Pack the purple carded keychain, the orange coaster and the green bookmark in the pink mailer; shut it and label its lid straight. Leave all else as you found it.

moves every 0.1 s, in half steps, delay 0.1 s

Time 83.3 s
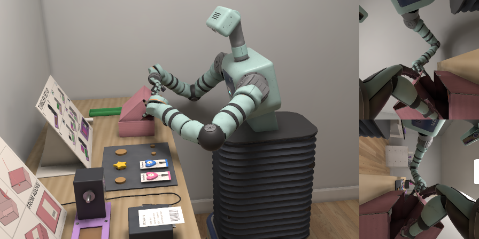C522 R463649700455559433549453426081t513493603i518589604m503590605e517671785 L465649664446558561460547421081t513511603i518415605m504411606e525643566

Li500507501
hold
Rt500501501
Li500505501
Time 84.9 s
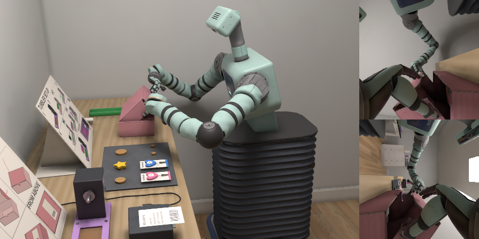C522 R463646702455556430545447428081t513493602i518589604m503590605e518671785 L465648664447560560458543420080t514508604i517421606m504411605e524641566

R486460533469510482500t500498501 L500492496486506501500
R476460531469508480500t500496501 L500492496484506501500i500504501
R453462521477498479500 L500492496484506501500t499498500i501503501
R426468508493482480500t500498500 L500492496486506501500
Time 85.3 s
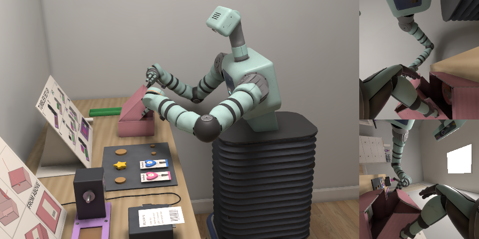C522 R458638709458546422532427440081t513490603i518589604m503590605e521674784 L465648663449567555454533418078t515507604i516421606m504411605e522635566

R415480487505472484500 L498494496490504501500i501502500
R418494464511472487500 Lt499499499i501496499
R431508444516478493500 Lt498500499i500489498m500501501
R448518427518482497500 Li500489498
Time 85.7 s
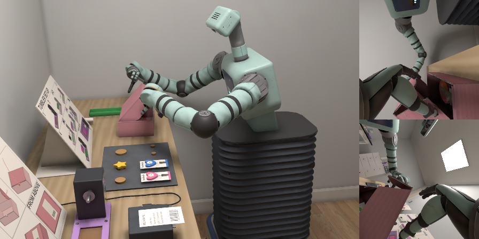C522 R440636704480552417535425444081t513489603i518589604m503590605e502662777 L464647662451570552452529417078t514506603i518421606m503409604e520631567

R460526420520484501500 Lt499500501i500493498m500502501
R466532420522484503500 Lt500503501
R480540427516480505500 L502498500
R499548440508476506500e475486411 Lt500503499
